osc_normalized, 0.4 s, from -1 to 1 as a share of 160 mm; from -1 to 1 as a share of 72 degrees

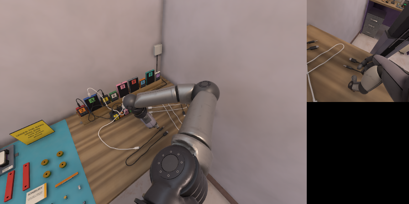R 258 -424 934, 5 -56 -83, -83 43 -35, 12, tips 14 22 91, 14 57 92, 5 37 62, -8 34 55. Base. Head -63 46. Camera 86 -74 1493, 31 -61 -72, -89 -45 0

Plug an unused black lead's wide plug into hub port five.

[-0.281, 0.113, -0.227, 0.087, 0.231, 0.083, 0.70, 0.000, 0.000, 0.000, 0.000, 0.000, 0.000, 0.000, 0.000, 0.000, 0.000, 0.000, 0.000, 0.000, 0.000, 0.000, 0.000, 0.000]
